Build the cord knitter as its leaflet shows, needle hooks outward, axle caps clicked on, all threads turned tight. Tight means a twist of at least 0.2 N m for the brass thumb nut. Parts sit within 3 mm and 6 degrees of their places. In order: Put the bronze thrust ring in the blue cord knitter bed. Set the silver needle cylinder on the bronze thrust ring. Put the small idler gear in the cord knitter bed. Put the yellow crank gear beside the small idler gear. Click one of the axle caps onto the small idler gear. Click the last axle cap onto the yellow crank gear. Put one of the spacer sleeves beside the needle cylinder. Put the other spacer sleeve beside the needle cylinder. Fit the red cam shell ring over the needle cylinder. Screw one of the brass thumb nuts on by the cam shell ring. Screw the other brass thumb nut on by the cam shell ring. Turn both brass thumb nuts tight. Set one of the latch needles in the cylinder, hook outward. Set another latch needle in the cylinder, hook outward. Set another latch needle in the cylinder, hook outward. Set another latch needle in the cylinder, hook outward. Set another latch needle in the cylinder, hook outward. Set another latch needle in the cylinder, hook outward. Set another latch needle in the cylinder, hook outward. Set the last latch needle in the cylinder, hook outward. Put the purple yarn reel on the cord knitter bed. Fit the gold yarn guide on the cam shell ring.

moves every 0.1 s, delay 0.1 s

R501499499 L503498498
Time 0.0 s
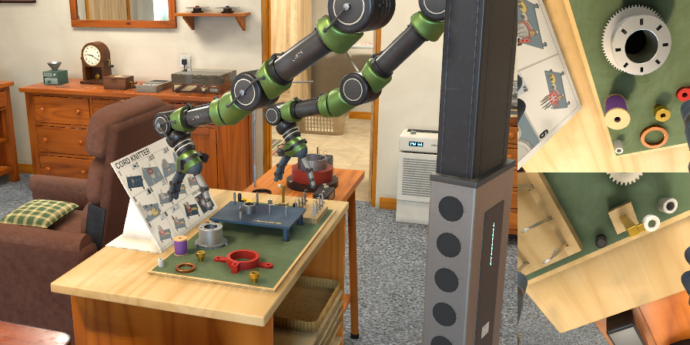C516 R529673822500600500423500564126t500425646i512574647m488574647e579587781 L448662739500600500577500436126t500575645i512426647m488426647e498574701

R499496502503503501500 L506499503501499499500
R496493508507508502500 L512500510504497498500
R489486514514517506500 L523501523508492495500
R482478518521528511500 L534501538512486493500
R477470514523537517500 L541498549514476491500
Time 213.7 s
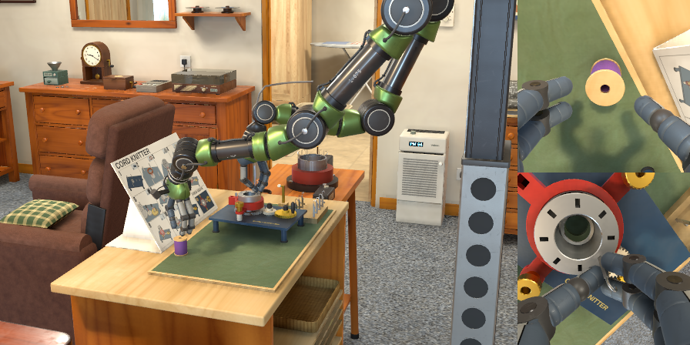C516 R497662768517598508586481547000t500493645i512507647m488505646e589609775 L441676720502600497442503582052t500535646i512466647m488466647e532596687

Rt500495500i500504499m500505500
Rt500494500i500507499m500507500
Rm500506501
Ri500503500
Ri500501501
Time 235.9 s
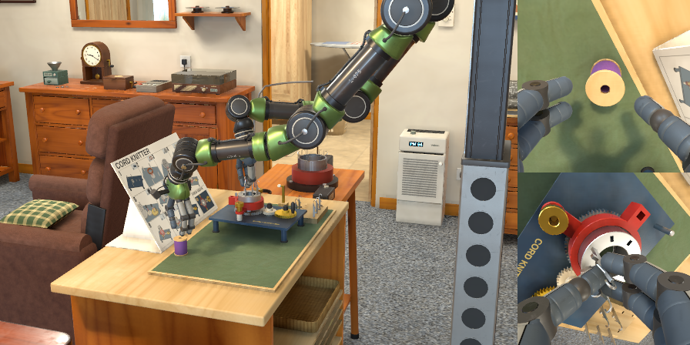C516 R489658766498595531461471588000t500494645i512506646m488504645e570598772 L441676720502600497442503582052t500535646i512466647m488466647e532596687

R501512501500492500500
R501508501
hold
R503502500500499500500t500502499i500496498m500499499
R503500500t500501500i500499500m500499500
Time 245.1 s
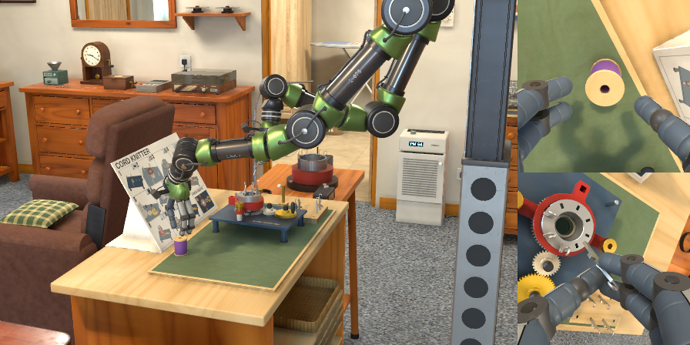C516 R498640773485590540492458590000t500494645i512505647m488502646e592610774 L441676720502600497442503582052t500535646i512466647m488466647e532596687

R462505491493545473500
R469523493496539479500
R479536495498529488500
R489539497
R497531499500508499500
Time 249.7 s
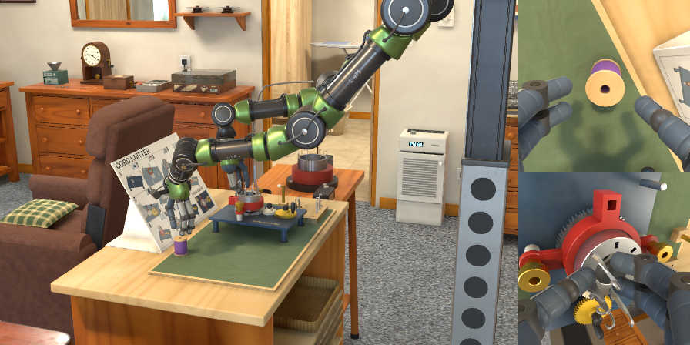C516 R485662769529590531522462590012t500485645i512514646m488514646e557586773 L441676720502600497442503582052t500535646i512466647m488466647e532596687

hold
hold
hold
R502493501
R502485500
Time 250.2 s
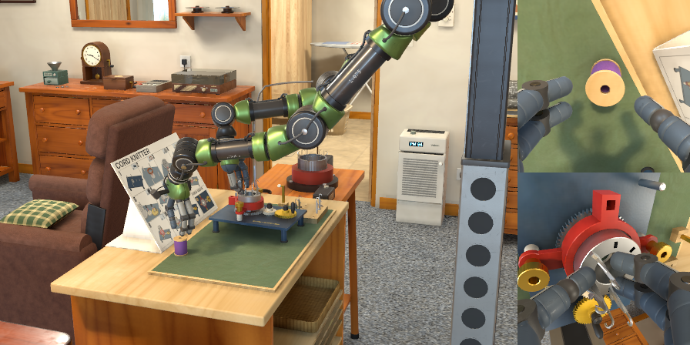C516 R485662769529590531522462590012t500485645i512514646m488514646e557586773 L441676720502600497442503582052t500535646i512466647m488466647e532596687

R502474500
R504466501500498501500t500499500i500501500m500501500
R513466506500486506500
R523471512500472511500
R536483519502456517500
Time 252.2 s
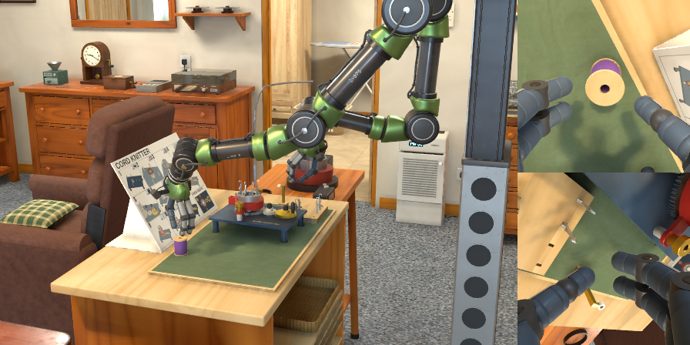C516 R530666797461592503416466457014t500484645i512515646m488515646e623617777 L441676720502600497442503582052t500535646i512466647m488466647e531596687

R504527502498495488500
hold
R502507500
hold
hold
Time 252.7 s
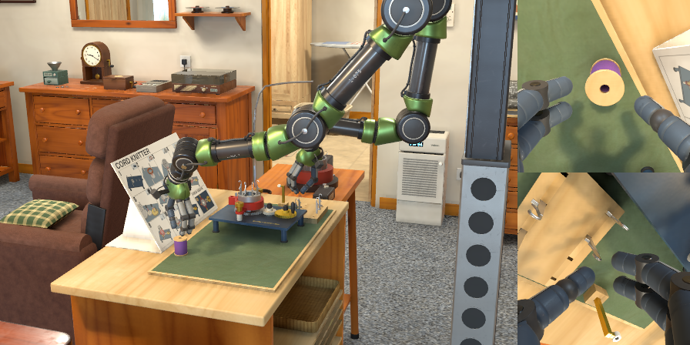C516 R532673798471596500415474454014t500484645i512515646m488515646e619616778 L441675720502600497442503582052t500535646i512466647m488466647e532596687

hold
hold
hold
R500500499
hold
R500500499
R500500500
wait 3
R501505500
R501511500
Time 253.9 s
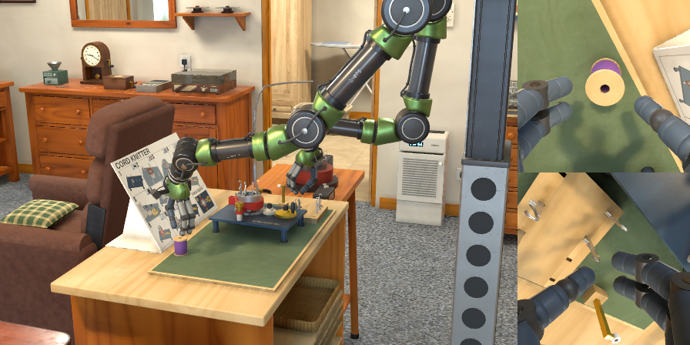C516 R531673797471596500415474454014t500484645i512515646m488515646e618616778 L441676720502600497442503582052t500535646i512466647m488466647e532596687

R501517500
R501520500
R501519500
R501516500
R501512500
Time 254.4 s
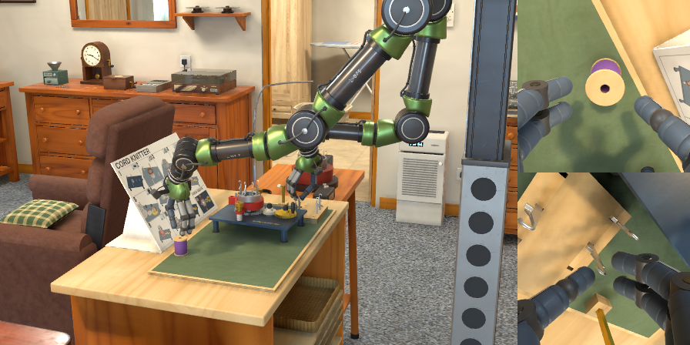C516 R531680797471596500415474454014t500484645i512515646m488515646e618616778 L441676720502600497442503582052t500535646i512466647m488466647e532596687

R502508500
hold
hold
hold
Rt500504500i500497500m500496500
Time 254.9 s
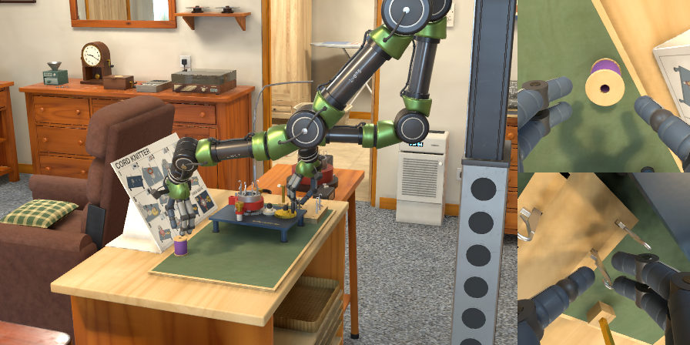C516 R531682797471596500415474454014t500484645i512515646m488515646e618616778 L441676720502600497442503582052t500535646i512466647m488466647e532596687

Ri500496500
Rt500504500i500496500m500496500
Rt500504500i500496500m500495500
Rt500504500i500496500
Rt500504500i500496500m500495500
Rt500504500i500495500m500495500
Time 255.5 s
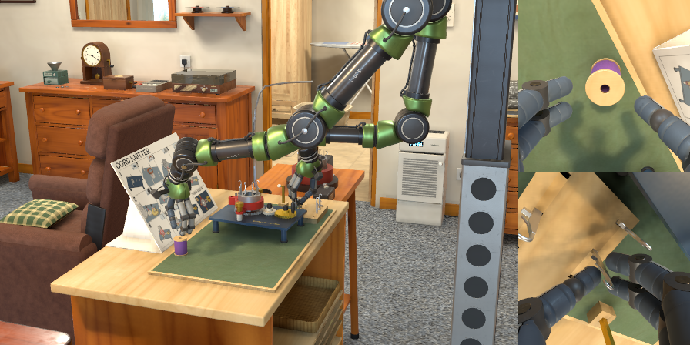C516 R531682797471596500415474454001t500491645i512509646m488508647e618616778 L441676720502600497442503582052t500535646i512466647m488466647e532596687

Rt500502500i500498500m500499500
Rt500503499i500498499m500498499
Rt500505497i500496498m500497498
hold
Rt500504498m500497499
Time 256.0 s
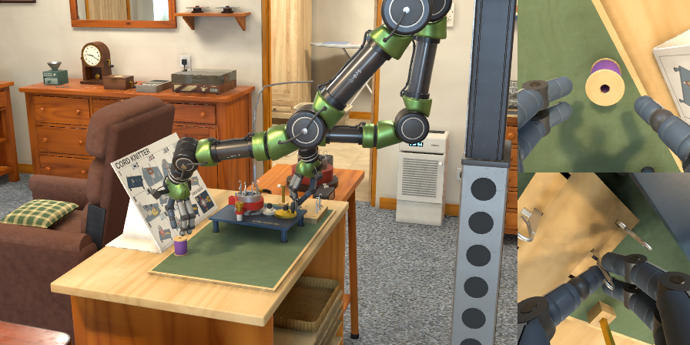C516 R531682797471596500415474454000t500494644i512507646m488504646e618616778 L441676720502600497442503582052t500535646i512466647m488466647e532596687

Rt500503499
Ri500496498
hold
hold
R501496499i500496499
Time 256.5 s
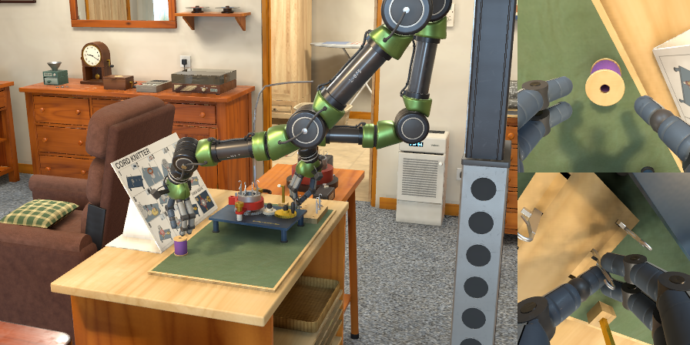C516 R531682797471596500415474454000t500494644i512506646m488504646e618616778 L441676720502600497442503582052t500535646i512466647m488466647e532596687

R501491499
R501485500
R501479500
R501472500501501502500
R500467499501502504500
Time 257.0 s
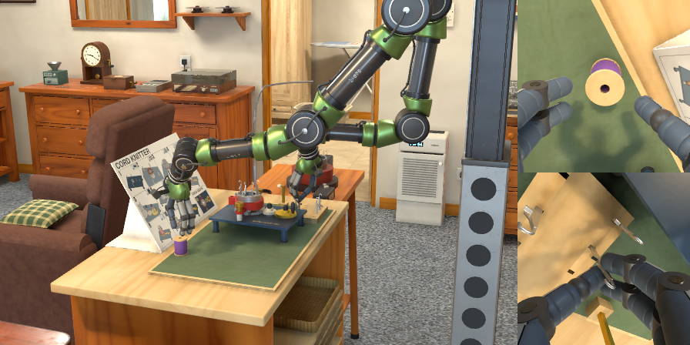C516 R531679797471596500415474454000t500494645i512506646m488504646e618616778 L441676720502600497442503582052t500535646i512466647m488466647e532596687

R498462498502507509500
R496461496502512514500
R495465495501517519500
R493472494500520523500
R489478492496527524500
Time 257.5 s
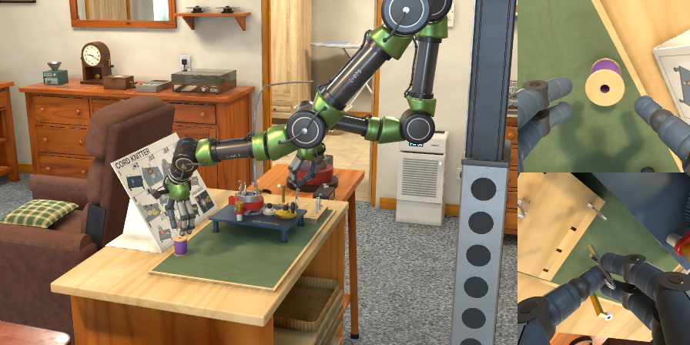C516 R530666797460591506414465462000t500494645i512506646m488504646e623617777 L441676720502600497442503582052t500535646i512466647m488466647e532596687

R484481489492536524500
R477484486485547521500
R471487484479555517500
R467489482474561510500
R465490481471564503500i500496498
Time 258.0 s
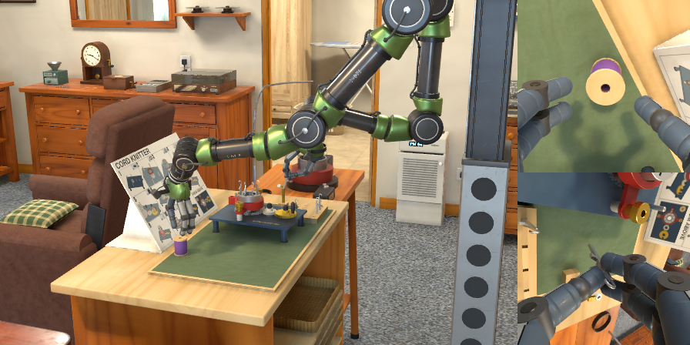C516 R522658793441578522422438509000t500494645i512506646m488504646e627617777 L441675720502600497442503582052t500535646i512466647m488466647e531596687

R464489481471566496500
R464489482472567491500
R464489482475568487500
R464489483478568484500
R464489483482569482500
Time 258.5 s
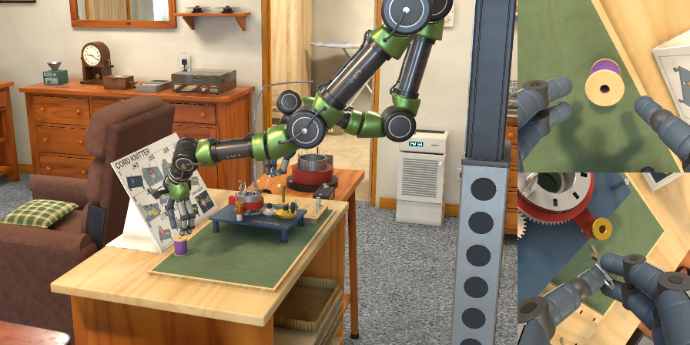C516 R508655786469589533464457583000t500494645i512506646m488504646e604614778 L441676720502600497442503582052t500535646i512466647m488466647e532596687

R463489483486570482500
R463489483490571483500
R464489482494571487500
R465489482496572491500
R466490483498570496500
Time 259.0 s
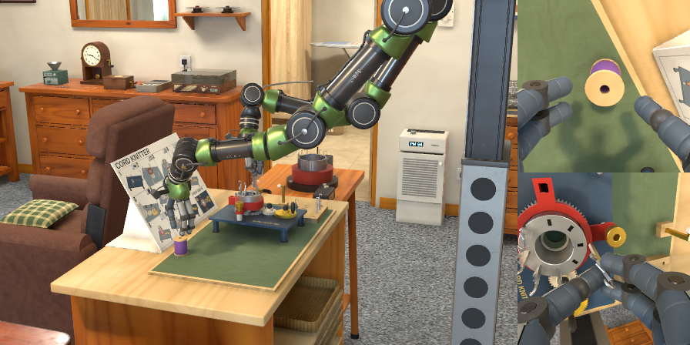C516 R494651780518596521542473587000t500494645i512506646m488504646e578603779 L441676720502600497442503582052t500535646i512466647m488466647e532596687

R473498486499557499500
R480506490500541501500
R490509494500524501500
hold
hold
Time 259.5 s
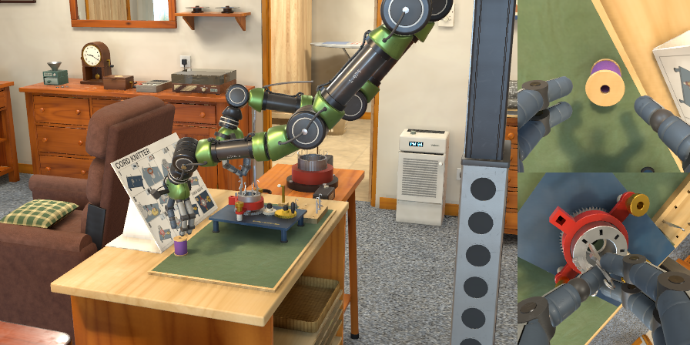C516 R484651774531595501588471537000t500494645i512506646m488504646e569597778 L441676720502600497442503582052t500535646i512466647m488466647e532596687

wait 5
R502499501
hold
hold
R502499501
hold
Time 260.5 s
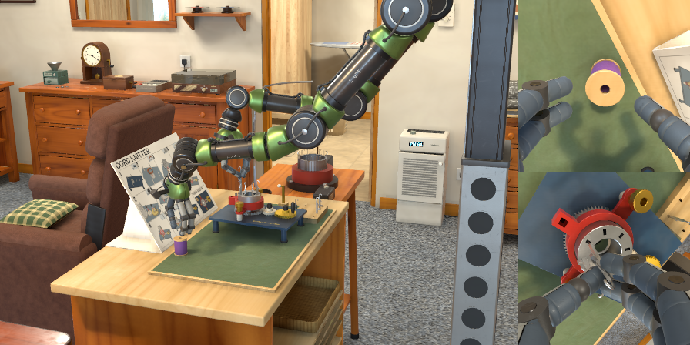C516 R484652774530595500589472535000t500494645i512506646m488504646e570597778 L441676720502600497442503582052t500535646i512466647m488466647e532596687

hold
R501503500
R501506500
R501508500
R501507500
R501506500
R502506500
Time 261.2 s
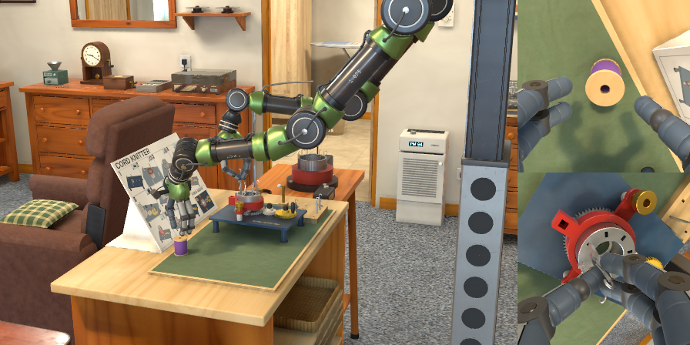C516 R484654774530595500589471535000t500494645i512506646m488504646e570597778 L441676720502600497442503582052t500535646i512466647m488466647e532596687

hold
hold
hold
hold
R501504500500496500500
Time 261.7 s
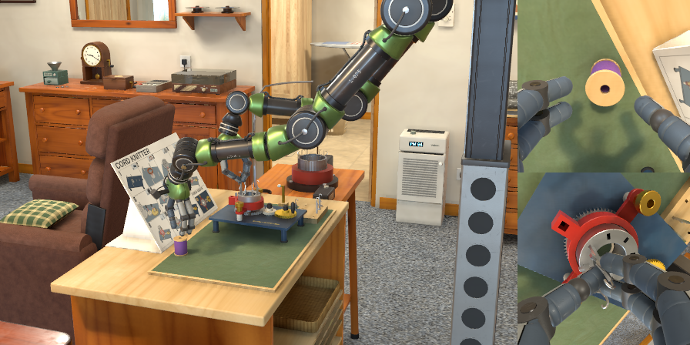C516 R484656774530595500589472535000t500494645i512506646m488504646e570598778 L441676720502600497442503582052t500535646i512466647m488466647e532596687

R501509500500493500500
R502513500500489500500
R502514500500489500500
R502511500500491501500
R502508500
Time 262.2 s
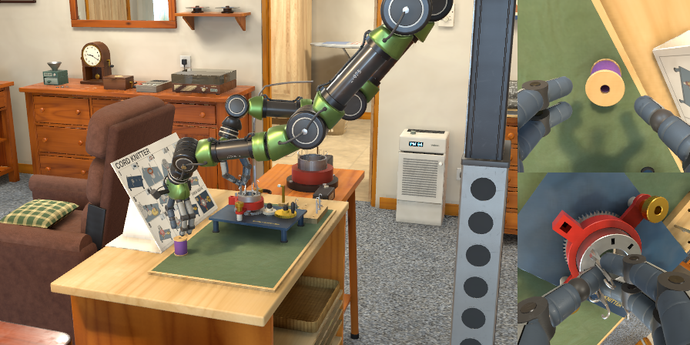C516 R484659774530595503586471543000t500494645i512506646m488504646e569597778 L441676720502600497442503582052t500535646i512466647m488466647e532596687

hold
R502502499500498500500t500502500
Rt500501500i500499500m500499500
Rt500499500i500501500m500501500
Rt500498500i500502500m500502500
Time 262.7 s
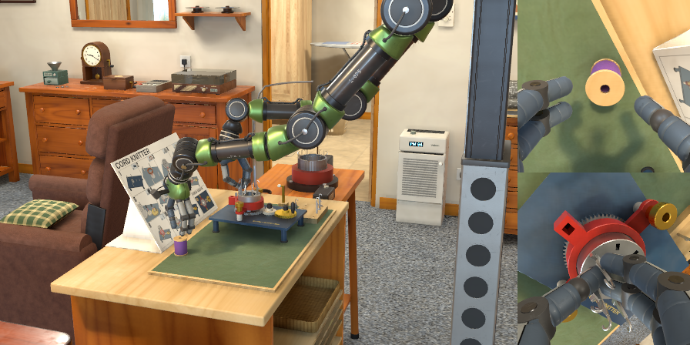C516 R484661774530595505583472548000t500493645i512507646m488504646e569597778 L441676720502600497442503582052t500535646i512466647m488466647e532596687

Rt500497500i500503500m500504500
Rt500495500i500504500m500505500
Rt500494500i500506500m500507501
Ri500504500m500506501
Ri500503500
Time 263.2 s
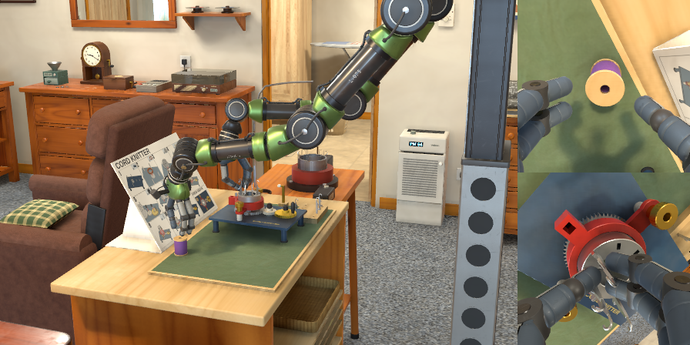C516 R484661774530595505583471548007t500487645i512512646m488510646e569597778 L441676720502600497442503582052t500535646i512466647m488466647e532596687

Rt500498500m500503500
hold
R501499500
hold
hold
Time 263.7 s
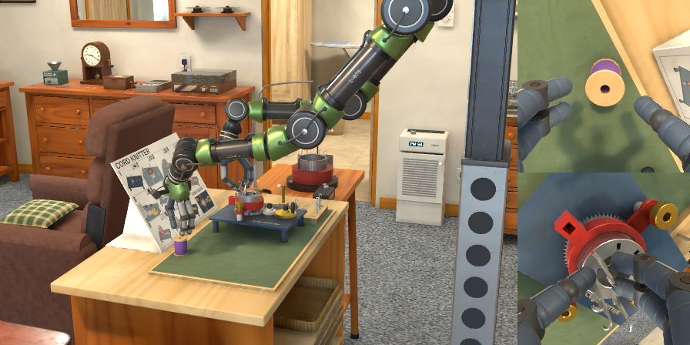C516 R484661774530595505583471548012t500485645i512514646m488514646e569597778 L441676720502600497442503582052t500535646i512466647m488466647e532596687

R501498500
R502493500
R502485500
R502475500
R503467501500498500500t500499500i500501500m500501500
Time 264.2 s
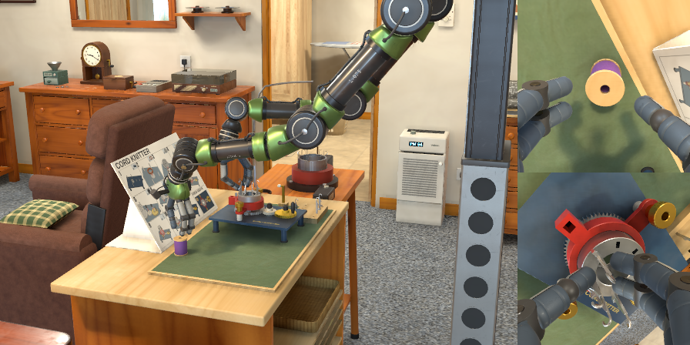C516 R484660774530595505583471548012t500485645i512514646m488514646e569597778 L441676720502600497442503582052t500535646i512466647m488466647e532596687

R514467505500484500500
R526474510500466500500
R539489515499449500500
R547502518500437500500
R552512520501432504500
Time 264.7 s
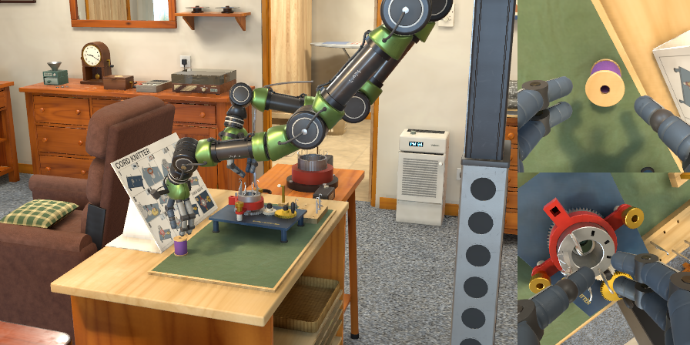C516 R490650776527595513568472568014t500484645i512515646m488515646e573600779 L441676720502600497442503582052t500535646i512466647m488466647e532596687

R553516520503430510500
R554518520506431515500
R554518520510432518500
R554518520515433518500
R554518519519433516500
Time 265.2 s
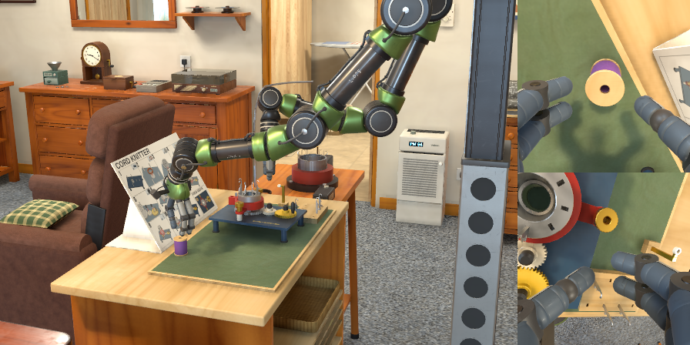C516 R509656784493595530493469595014t500484645i512515646m488515646e597612779 L441676720502600497442503582052t500535646i512466647m488466647e532596687

R554518520522433510500
R554518520524432504500
R553518521524433497500
R552518521524433491500
R549518521521435485500
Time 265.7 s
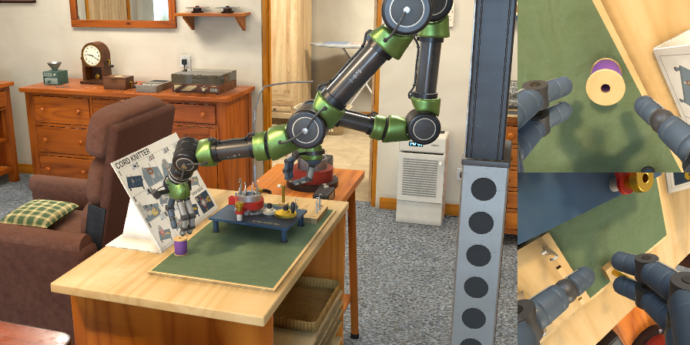C516 R528662792452583529431444545014t500484645i512515646m488515646e628617777 L441675720502600497442503582052t500535646i512466647m488466647e531596687

R546516520517438480500
R540514518511445477500
R534513515505454476500
R524514510501467479500
R514515506498480483500
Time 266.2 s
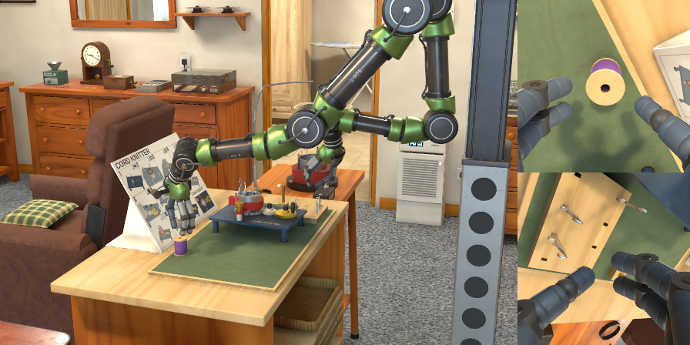C516 R545669799457590508413461469014t500484645i512515646m488515646e639616775 L441675720502600497442503582052t500535646i512466647m488466647e531596687

R507512503498490489500
R503507501
hold
hold
hold
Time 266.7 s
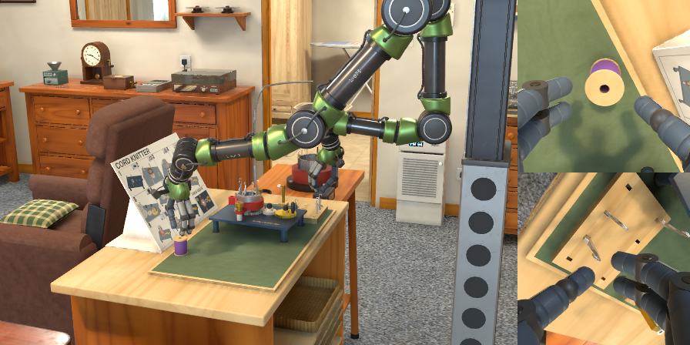C516 R549673801471596500415474454014t500484645i512515646m488515646e635616775 L441676720502600497442503582052t500535646i512466647m488466647e531596687

hold
hold
hold
R500500499
hold
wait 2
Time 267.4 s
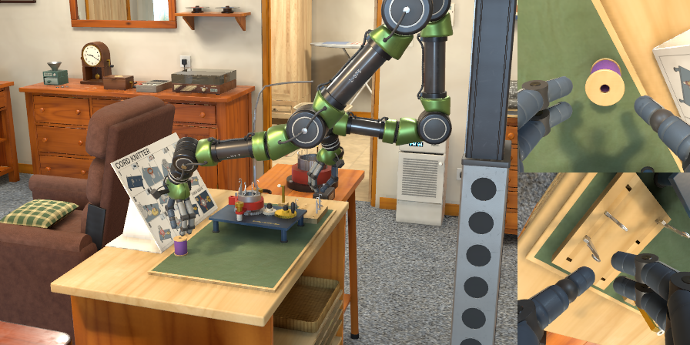C516 R548673801471596500415474454014t500484645i512515646m488515646e635616775 L441675720502600497442503582052t500535646i512466647m488466647e531596687

R501505500
R501511500
R501518500
R501520499
R501519499
R501516499
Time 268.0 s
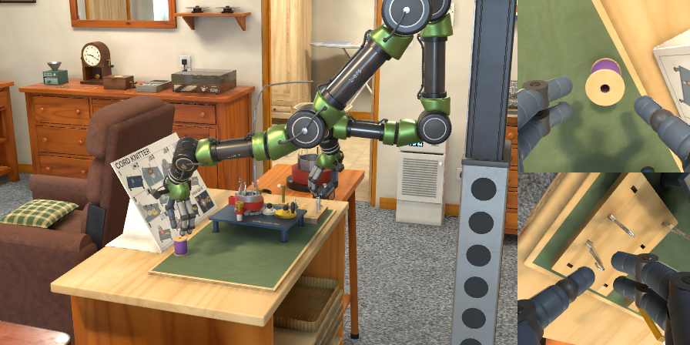C516 R548678801471596500415474454014t500484645i512515646m488515646e635616775 L441676720502600497442503582052t500535646i512466647m488466647e531596687

R501512500
R501508500
hold
R501502500
hold
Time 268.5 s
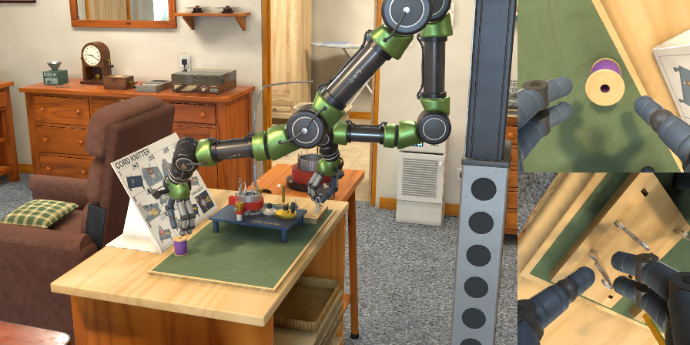C516 R548682801471596500415474454014t500484645i512515646m488515646e634616775 L441676720502600497442503582052t500535646i512466647m488466647e531596687

Rt500503500i500496500m500496500
Rt500504500i500495500
Rt500504500i500495500m500495500
Rt500504500i500495500m500495500
Rt500504500i500495500m500495500
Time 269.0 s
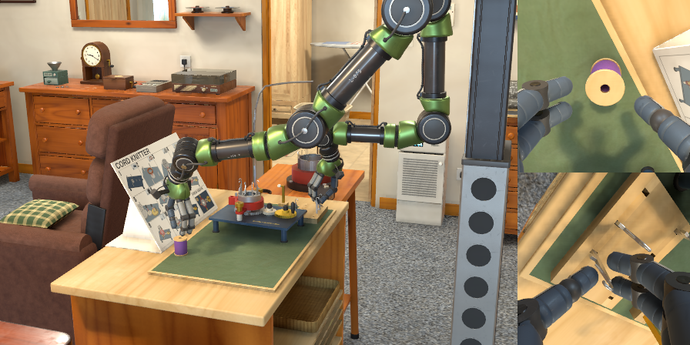C516 R548683801471596500415474454006t500488645i512510647m488511646e634616776 L441676720502600497442503582052t500535646i512466647m488466647e531596687

Rt500504500i500495500m500495500
Rt500504500i500496500m500496500
Rt500502500i500499500m500499500
Rt500502499i500497499m500498499
Rt500504498i500495498m500497499
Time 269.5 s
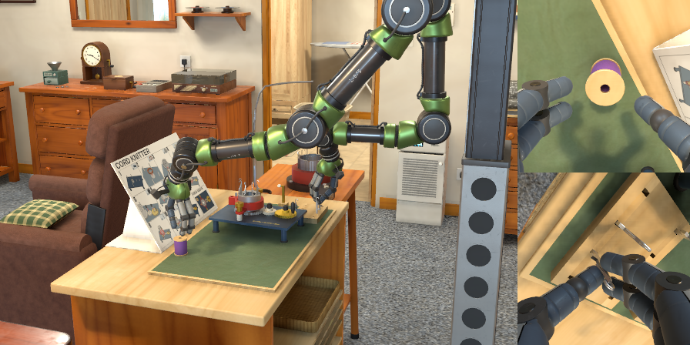C516 R548683801471596500415474454000t500492645i512506647m488505647e634616776 L441676720502600497442503582052t500535646i512466647m488466647e531596687

Rm500497499
Ri500495498m500497499
Rt500504499
R501499500
R501496500i500495498
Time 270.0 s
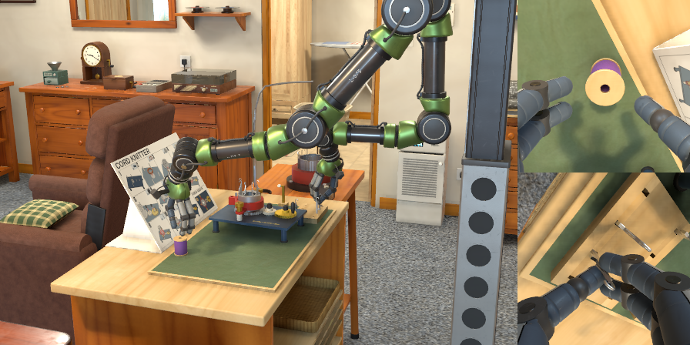C516 R548683801471596500415474454000t500493645i512505647m488503646e634616776 L441676720502600497442503582052t500535646i512466647m488466647e531596687

R501491500t500504498m500498499
R501485500
R500480499
R497476498501496500500
R491475496500489500500
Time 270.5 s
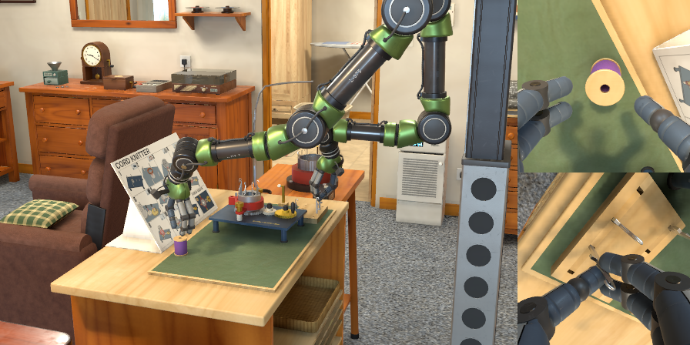C516 R548678801471596500415474454000t500493645i512505647m488503646e634616775 L441676720502600497442503582052t500535646i512466647m488466647e531596687

R477475492500475500500
R463475488499461500500
R449474483499447500500
R441473480499438500500
R436471478499433500500
